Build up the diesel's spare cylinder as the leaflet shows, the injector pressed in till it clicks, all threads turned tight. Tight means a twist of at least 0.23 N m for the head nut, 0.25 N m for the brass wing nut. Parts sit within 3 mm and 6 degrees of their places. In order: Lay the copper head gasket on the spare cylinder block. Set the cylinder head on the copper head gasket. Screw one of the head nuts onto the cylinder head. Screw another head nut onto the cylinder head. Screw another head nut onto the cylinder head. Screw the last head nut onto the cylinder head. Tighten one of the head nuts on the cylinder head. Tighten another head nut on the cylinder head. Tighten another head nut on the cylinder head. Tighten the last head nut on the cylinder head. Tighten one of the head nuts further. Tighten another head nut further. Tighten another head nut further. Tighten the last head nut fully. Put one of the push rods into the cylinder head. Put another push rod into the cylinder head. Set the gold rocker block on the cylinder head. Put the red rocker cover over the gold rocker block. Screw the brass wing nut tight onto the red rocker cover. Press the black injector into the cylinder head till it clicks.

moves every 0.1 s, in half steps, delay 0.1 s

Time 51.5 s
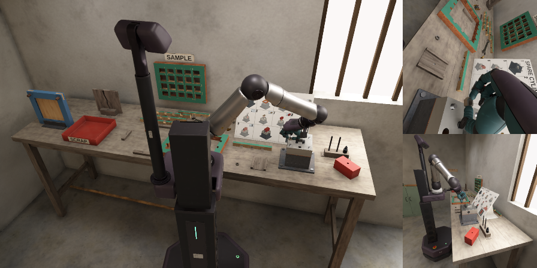C535 R600721551517595526415500553005t517532607i518561608m506544565r490542558l478541553e544626508

Rm500500502
hold
hold
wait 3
R503514499
R507530500
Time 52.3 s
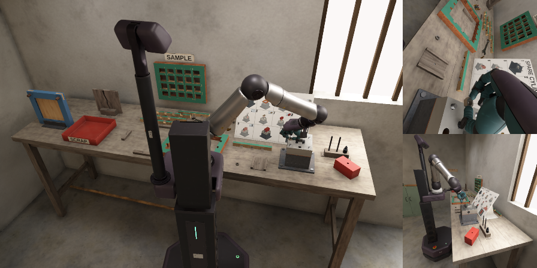C535 R600721551517595526415500553005t517532606i518561608m506544568r490542560l479540554e544626508

R507540500
R503538499
R500528500
R497518501
R497510501500508500500
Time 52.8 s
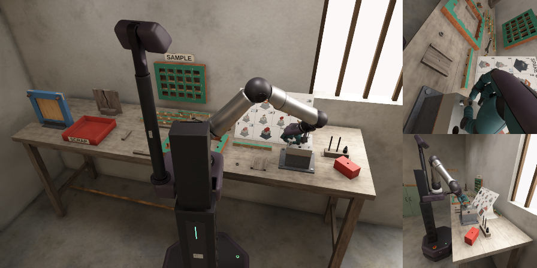C535 R601728551517595526415500553005t517532606i518561608m506544568r490542560l479540554e547630508

R498502499500516500500
R498500499500528500500
R498500499500538500500
R498500499501544498500
R498500499503546499500
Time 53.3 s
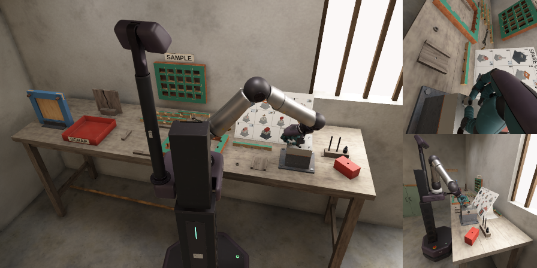C535 R602729551520595523424500564004t517533606i518560608m506544568r490542560l479540554e545628507

R498500499502544501500e473476502
R498500499500544500500
R498500499500544500500
R498500499500542500500t501502500i501496498
R498500499500530500500m500500499
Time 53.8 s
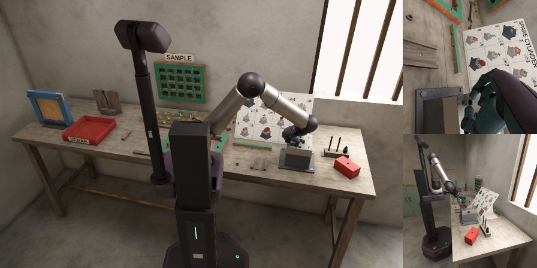C535 R602729551527595516449500586004t517533606i518560608m506544568r490542560l479540554e539623507

Ri501495498r500500499l500501499
Rt502503499m500500498r500500498
R498500499501502498500l500501498
Rm500501498
hold
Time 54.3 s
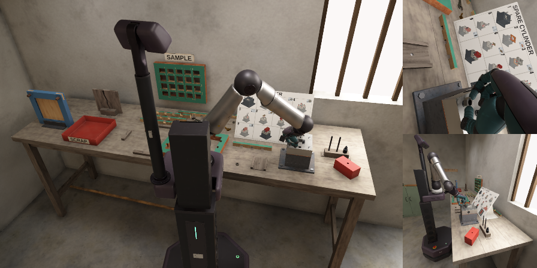C535 R602729551528595512461500592004t517532606i518560608m506544566r490542558l478541553e537621507

hold
Rt500501500i500498499
R492498498t499500500i500499500m500499501
R476498493t500498500i500502500
R464498486
R488498481t501498500
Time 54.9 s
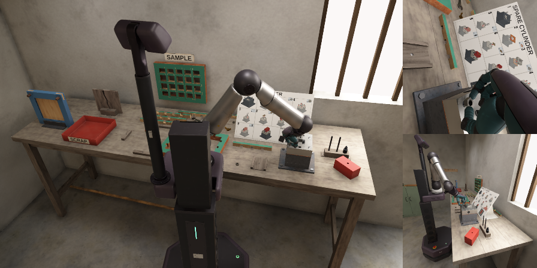C535 R601729550529595512461500592006t516532606i518561608m506544565r490542558l478541552e536620507

R525498485t501500500i500501500m500500501r500500501l500500501
R550500509m500500504r500500502
R550500534m500500506l500499502
R517502538i499497500r500500502
R470500527m500500502r500500502l500500502
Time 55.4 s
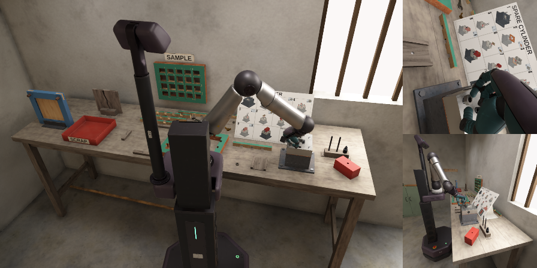C535 R604729550529595513461500592008t517531606i518565608m506544569r490542560l478541554e538622507

R443498494m500500502r500500503l500500502
R450496466
R481500461r500500502l500500502
R523500477t504502498
R551500507t501500500m500500501r500499501
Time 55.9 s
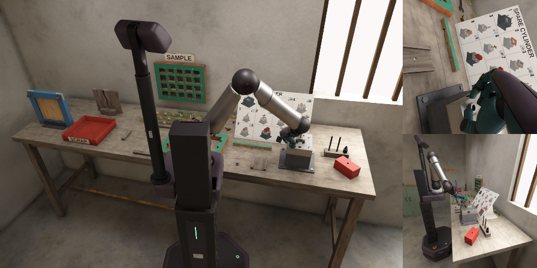C535 R598729549529595513461500592008t517530607i518563608m506544573r490542563l478541557e534619506

R548500533r500499501
R513500536r500499501l501499501
R469500525i500498499r500499501
R443498494r500500501
R449498468i500500499r500500501l500499501
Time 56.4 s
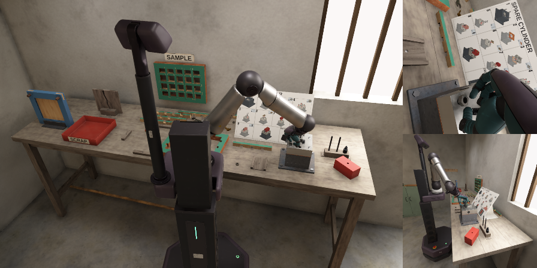C535 R604729553529595512461500592008t518530607i518563608m507543574r490540565l478540558e538622508

R481500461t504503498
R524500475t503503498
R552500506t500501499
R548500533
R513500536i500497500
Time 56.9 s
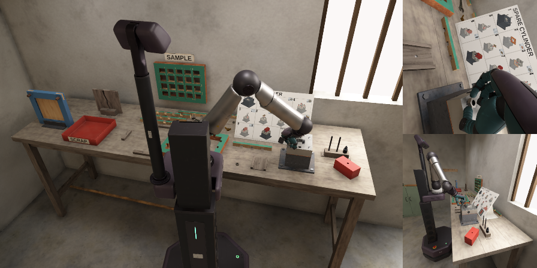C535 R602729549529595513461499592009t518531606i518566608m506544574r490540566l478539559e537621506

R469500525i500498500
R443498494
R449498468
R481500461t505502499
R522500476t505502498
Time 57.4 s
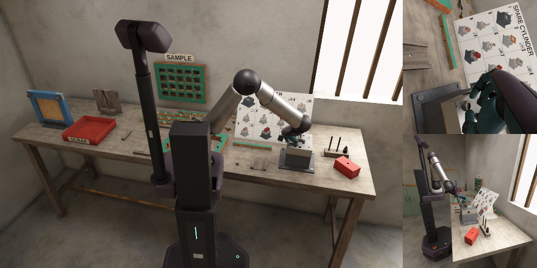C535 R600729551529595512461500592009t514529608i518563608m506544574r490540566l478539559e535620506

R552500506t501501500
R548500533
R513502536t499500500
R469500525
R443498494
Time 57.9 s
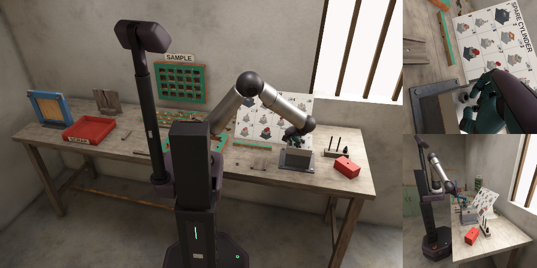C535 R605729552529595512461500592007t518531606i518563608m506544574r490540566l478539559e539623507

R449498468
R481500461
R523500474t505503498
R552500506t501501500
R548500533
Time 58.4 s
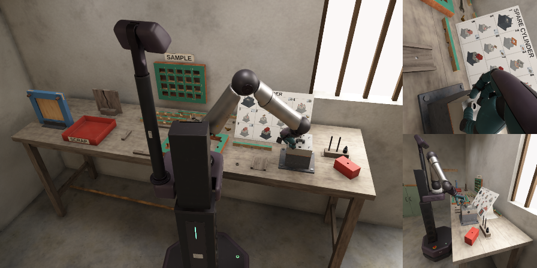C535 R600729548529595513461500592008t518531606i518564608m506544574r490540566l478539559e535620505

R513502536
R469500525
R444498492
R449498465
R481500461
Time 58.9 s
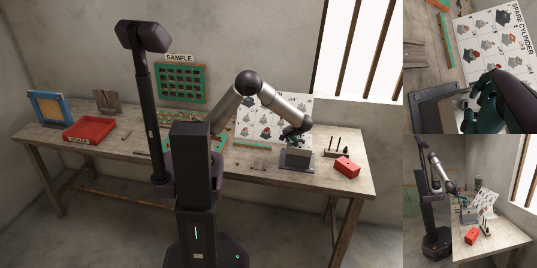C535 R602729553530595512461500592009t513529608i518563608m506544574r490540566l478539559e536621507

R522500476t504502498
R552500506
R548500533
R513502536t499500500
R469500525
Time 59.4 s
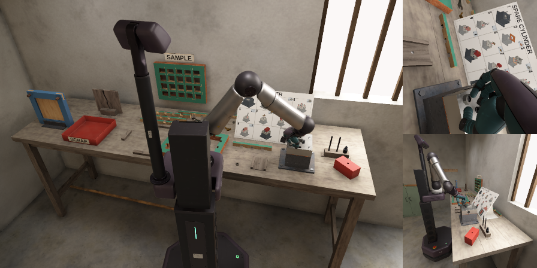C535 R604729550529595513461500592008t518531606i517564608m506544574r490540566l478539559e538622506

R443498494
R449498465e466478494
R481500461t505502499e490494494
R522500476t505503499
R551500507t502501500
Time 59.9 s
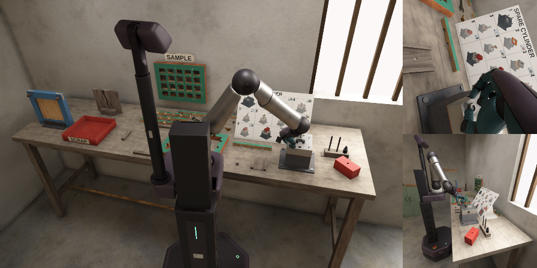C535 R598729549529595513461500592008t516530607i518563608m506544574r490540566l478539559e534619506

R548500533t500500499
R513500536t499500500
R469500525
R443498494
R445498467500500500500
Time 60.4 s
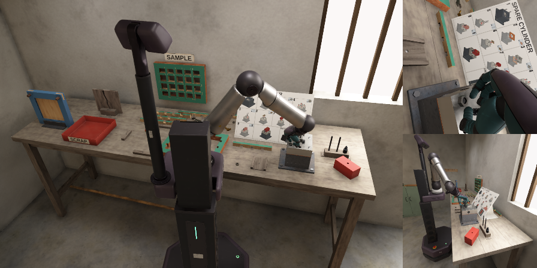C535 R603730553529595512461500592008t517530606i518563608m506544574r490540566l478539559e538622508

R458500465t505503498
R475500480t505503498
hold
Rt500499500
Rt499500500
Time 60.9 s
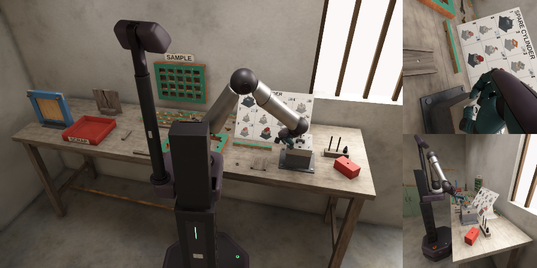C535 R596729548529595512461500592007t518531606i518563608m506544574r490540566l478539559e533619506

hold
R511500497
R536500494
R555502502
R556500524
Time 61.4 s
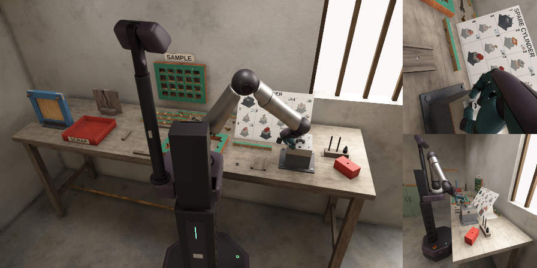C535 R599730548528595512461500592007t517531606i518564608m506544574r490540566l478539559e535620506

R537498536
R489502533
R452500511
R441498479
R462498461
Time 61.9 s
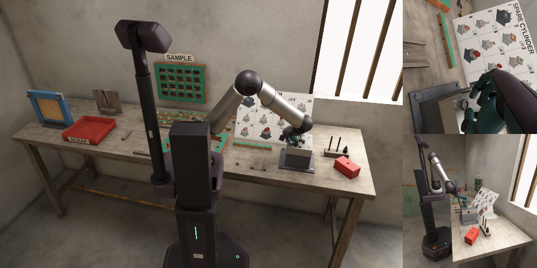C535 R602730552529595512461500592009t513529608i518563608m506544574r490540566l478539559e537621508

R501500468t506502498
R541500490
R554500523t501500500
R537500536i500499500
R489500533t499500500
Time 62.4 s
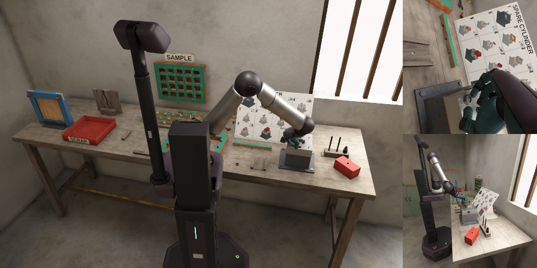C535 R604730550529595512461500592008t518531606i517564608m506544574r490540566l478539559e538622506

R453500509
R441496479
R464500462
R502500466t506503498
R543500491t502501499
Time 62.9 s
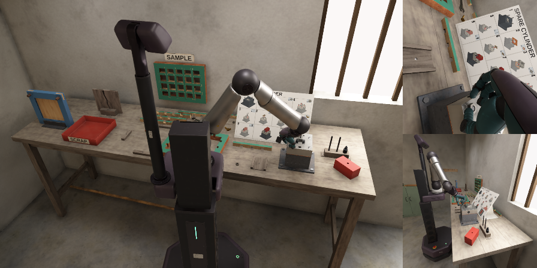C535 R598730549529595512461500592008t517530606i518564608m506544574r490540566l478539559e535620506

R555500521
R534500537
R488502535t499500501i500497500
R452498511
R442496477
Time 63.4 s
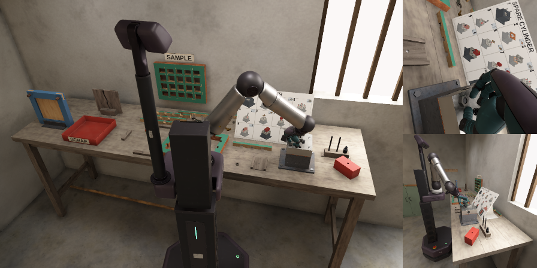C535 R603730553528595512461500592008t517530607i518563608m506544574r490540566l478539559e539623507

R464500460t503502499
R503500464
R543500491
R555500521
R537500536i500499500
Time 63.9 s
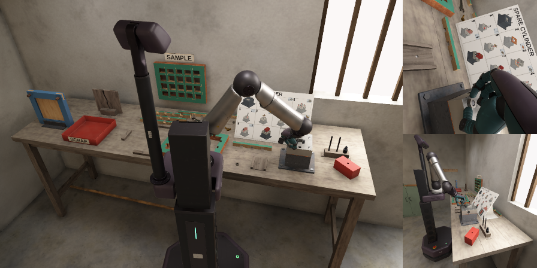C535 R601730549528595513461499592009t518530607i518566609m506544574r490540566l478539559e536621505

R489502533i500497499
R452498511i500499500
R441496479
R462500461t502502499
R502500466t504503498
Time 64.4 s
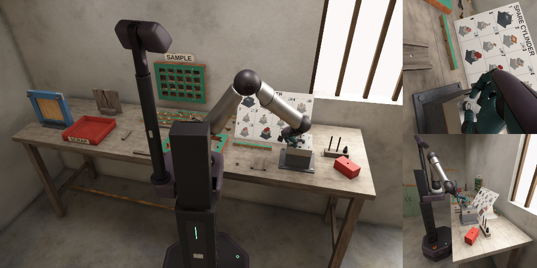C535 R599730550529595512461500592009t515529608i518563608m506544574r490540566l478539559e536620507

R543500491
R555500521
R535500535
R489502533i500498499
R452498511t500499500
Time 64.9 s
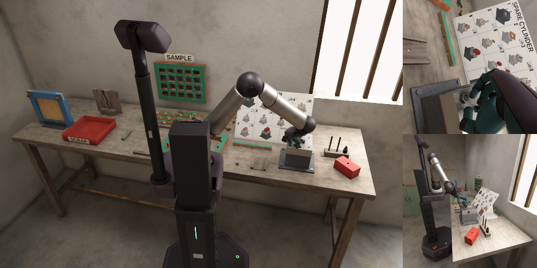C535 R605730552528595512461500592007t518531606i518564608m506544574r490540566l478539559e539623506

R441496479
R462498461
R500502465t507503498
R541500490
R555500521t500501500
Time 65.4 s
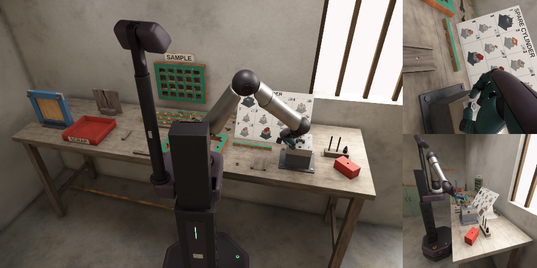C535 R599730548529595513461500592008t518530606i518564608m506544574r490540566l478539559e535620505

R538500530
R499500513
R472500497
R471496490
R484498495
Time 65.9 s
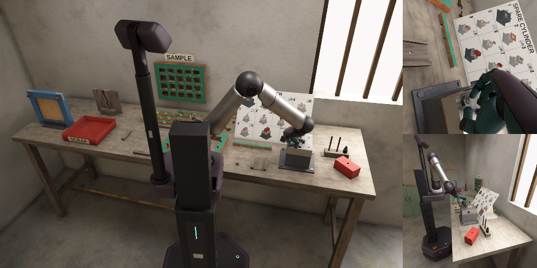C535 R602730551529595512461500592007t518531607i518564608m506544574r490540566l478539559e538622506

hold
R497500501
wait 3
Rt500493500i500505500
Rt500492500
Rt500494500
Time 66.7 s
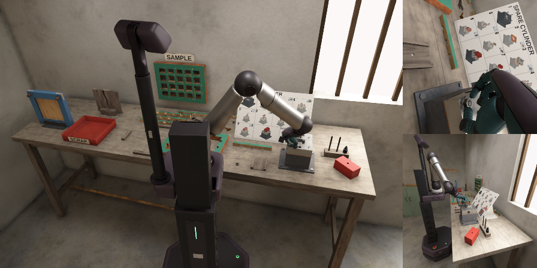C535 R601730550529595512461500592010t517529607i518565608m506544574r490540566l478539559e537621506

Rt500499500
R498490499t500501500
R498474499
R495448501
R486422503500496500500
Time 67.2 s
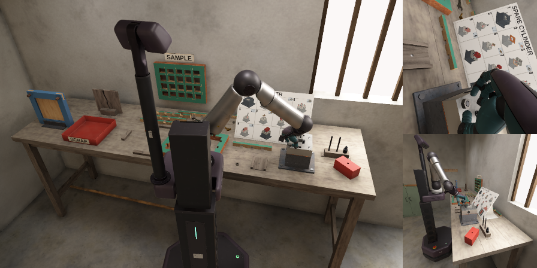C535 R601728550529595512461500592016t517524607i518569608m506544574r490540566l478539559e536621506

R463416511500490500500
R428426520500482500500
R395456531500474500500
R378488537500470500500
R372512540500468500500
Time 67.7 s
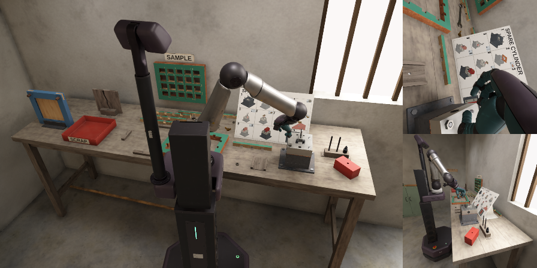C535 R589714554527595515451500587016t517525607i518569608m506544574r490540566l478539559e523613508

R370524539500466500500
R370526539500466500500
R368526538499466502500
R370526539499466502500
R370526539499466502500
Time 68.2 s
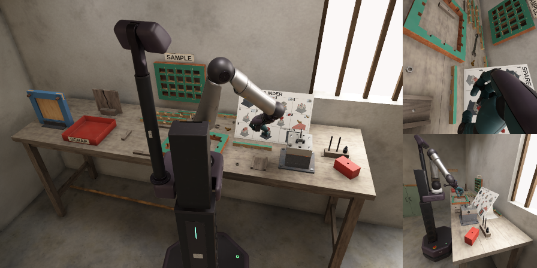C535 R561719563523595521431500573016t517525607i518569608m506544574r490540566l478539559e512609510

R371526537500466500500
R371526537502466501500
R371526537502468501500
R370528539502468501500
R370528539500466500500
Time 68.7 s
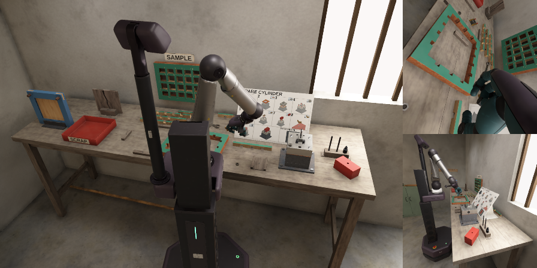C535 R533724572517595526416500554016t517525607i518569608m506544574r490540566l478539559e505607513

R370526539499466502500
R373526538499466502500
R371526537499466502500
R371526537502466501500
R371526537502468501500
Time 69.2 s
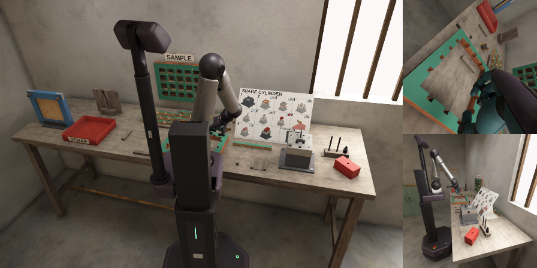C535 R505730580510595529405501531016t517525607i518569608m506544574r490540566l478539559e505607517

R373526538502468501500
R373526538500468500500
R372526540500466500500
R372526540502466501500
R372526540502466501500
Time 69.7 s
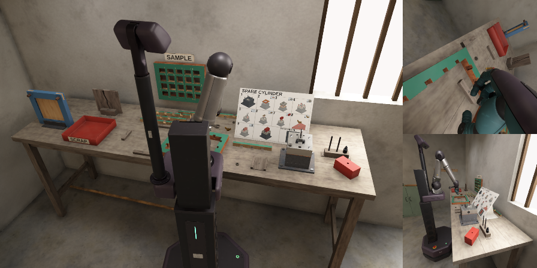C535 R477736589503595530400501507016t517525607i518569608m506544574r490540566l478539559e513610528

R372524540502468501500
R373524538500468500500
R371526537499466502500
R373526538501466503500e449542609
R372526540502466501500e434542603
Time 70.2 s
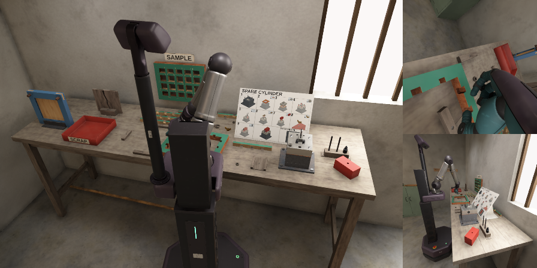C535 R449742598495595530402501482016t517525607i518569608m506544574r490540566l478539559e514619551

R373526538502468501500e421542593
R371526537500468500500
R374526536500468500500
R376528536502468501500
R398534530502472501500
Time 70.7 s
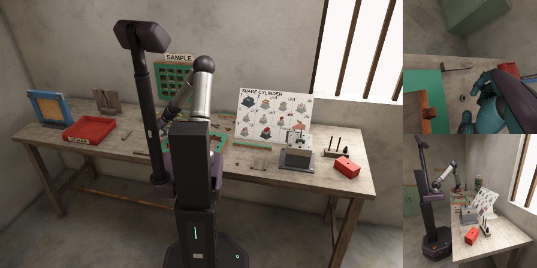C535 R421748606488595528409501459016t517525607i518569608m506544574r490540566l478539559e497628571

R432542520502482501500
R467538508
hold
hold
R501500498
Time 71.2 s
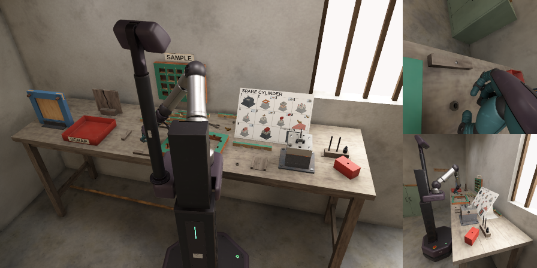C535 R409755610485595527414501450016t517525607i518569608m506544574r490540566l478539559e487638581

R501498498500498500500
hold
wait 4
R504498498
hold
hold
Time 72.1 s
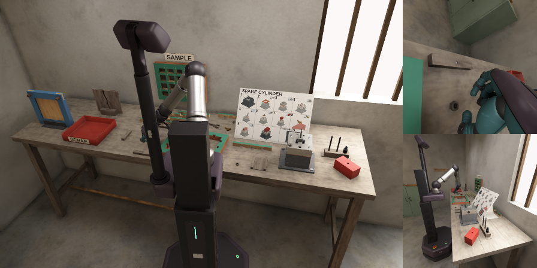C535 R409755610485595527414501449016t517525607i518569608m506544574r490540566l478539559e486638581

R504498498
hold
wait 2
R503514499499504502500
R503530502499508502500
R503544502
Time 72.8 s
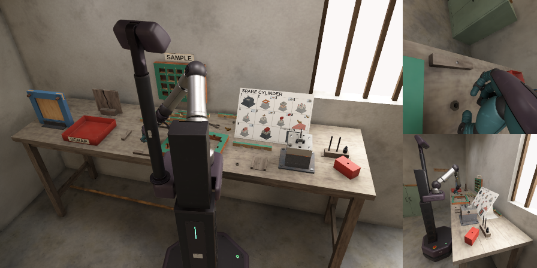C535 R410756610485595527414501449016t517525607i518569608m506544574r490540566l478539559e487638581

R503546502500506500500
R503538499e499530521
R503528499e498522515
R501514498e498514508
R501506498e500508504
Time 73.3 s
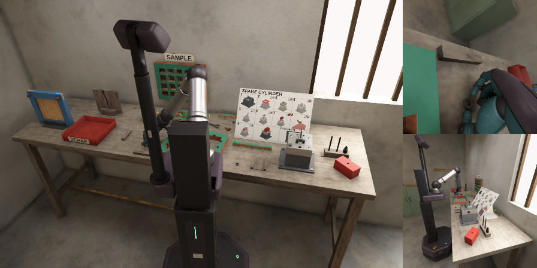C535 R410764610486595527412500453016t517525607i518569608m506544574r490540566l478539559e488645586

Ri499501501e499504502
hold
Rt500501500
hold
Rt500505500i500496501
hold
Ri500496501
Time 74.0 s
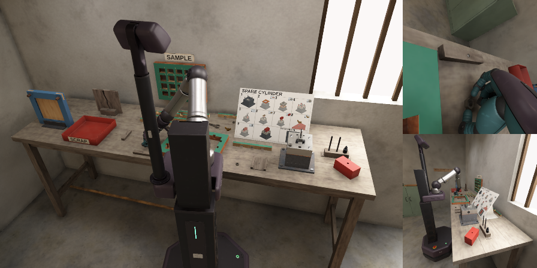C535 R410765610485595527412500453013t517527606i517567607m506544574r490540566l478539559e488645586

Rt500502500i500496501
Ri500496501
Rt500498500i500496501
Rt500497500i500496501
Rt500497500i500496501
Ri500496501
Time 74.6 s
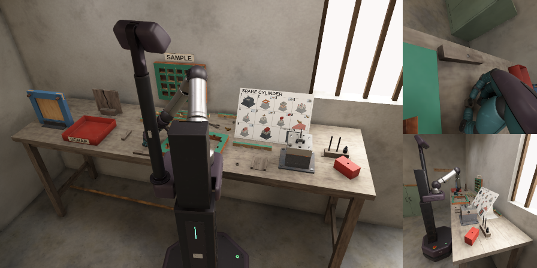C535 R410765610485595527412500453009t517529606i518561607m507544574r490540566l478539559e488645586

Ri500496501
Ri500496501
Ri500496501
Rt500502500i500499500l501500500
Rt501504499i501498499m500500498r500500498l501501499
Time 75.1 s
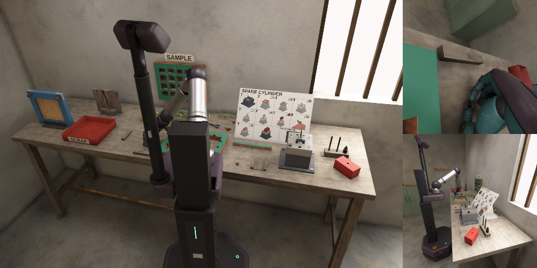C535 R410765610485595527412500453008t517527606i519557608m507544574r490540566l478539559e488645586

Rt501504498m500500497r500500497l501500497
Rt501504499i501496499m500500497r500500497l501500497
R504498498t500503499i500496499m500500497r500500497
R504490498m500500497r500500497l500500498
R504476498m500500497r500500497l500500498
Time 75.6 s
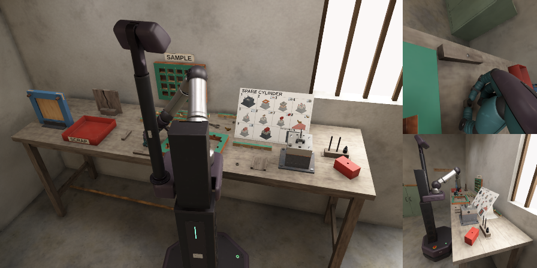C535 R410765610485595527412500453005t518530607i519558608m507544570r490540562l479539556e488645586

R505458499502500501500t499501499m500500497l500501498
R523442493502506501500t499500499i501497498r500501499
R554432488500514500500e538436448
R588434481500522500500i501496498m500500501e561432436
R613450474500528500500l500500501e582440433
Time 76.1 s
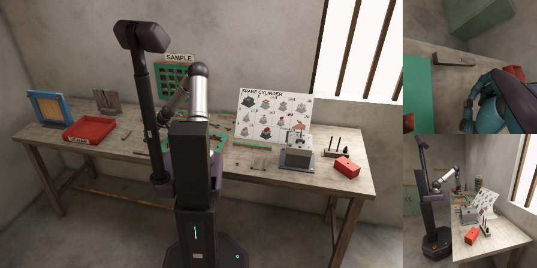C535 R414756610486595528410500456006t517530606i519558608m507544566r490541560l479540554e491638581

R627466471500532500500e595454433
R634476470500534500500e599464431
R637478470500534500500e594466424
R637478470500534500500e586468414
R635478469500534500500e576468408
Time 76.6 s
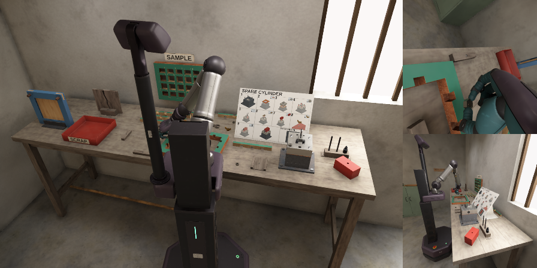C535 R440748605493595530403500477006t517530606i519558608m507544567r490541560l478540554e511627566

R634478470500534500500t500502499i501495498m500500499r499501499l500500499
R634478470498534499500
R634480470498536499500m500501498r500501498l500501498
R634478470498536499500
R634478470500536500500e503468404
